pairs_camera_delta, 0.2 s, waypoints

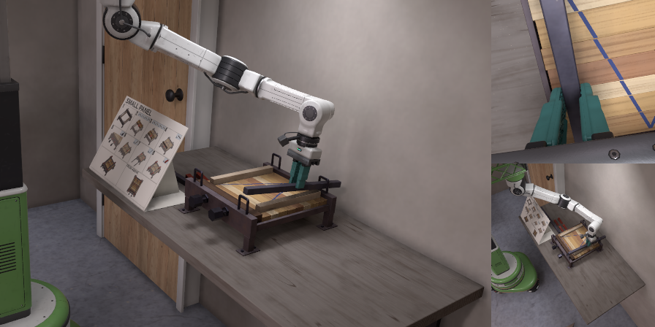R 157 58 1826, -21 93 29, -61 -36 71, 20. Base. Camera 842, 8 -93 -35

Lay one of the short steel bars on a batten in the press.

position x=+7 y=+4 z=+8 rotation rx=+1.6 ry=+0.9 rz=-2.0 grip=-20 | base forward=+0 left=+0 turn_left=+0.0
